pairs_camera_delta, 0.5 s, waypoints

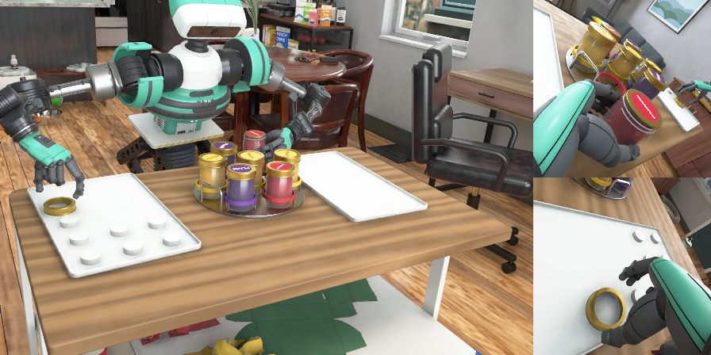R -474 27 1269, -5 93 37, 98 12 -16, 79, tips 15 0 125, 24 94 126, 7 93 125, -10 40 66, -21 39 59. L -34 -85 1618, -92 31 -22, -33 -36 87, 59, tips 15 -11 124, 21 -85 126, 4 -86 125, -12 -85 122, -27 -81 109. Base. Camera 580, 6 -93 -37

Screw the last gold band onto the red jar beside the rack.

R: position x=-2 y=+30 z=+11 grip=-1 index index_x=+0 index_y=+0 index_z=+0 middle middle_x=+0 middle_y=+0 middle_z=+0 ring ring_x=+0 ring_y=+0 ring_z=+0 little little_x=+0 little_y=+0 little_z=-1 | L: position x=+0 y=+2 z=+1 rotation rx=+0.1 ry=+0.0 rz=+0.1 grip=-15 thumb thumb_x=+0 thumb_y=-40 thumb_z=-11 index index_x=-1 index_y=+22 index_z=-3 middle middle_x=+0 middle_y=+14 middle_z=-2 ring ring_x=+0 ring_y=+6 ring_z=-1 little little_x=+0 little_y=+0 little_z=+0 | base forward=+0 left=+0 turn_left=+0.0
